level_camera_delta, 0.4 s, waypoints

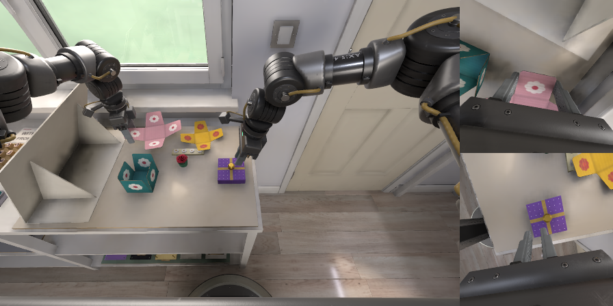R 29 474 373, -27 96 0, 0 0 100, 18. L -378 512 526, 0 100 1, -24 -1 97, 65. Base. Head 0 50. Camera 604, 0 77 64, 100 0 0

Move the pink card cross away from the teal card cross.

R500500500 L554470435499507499496 E499500
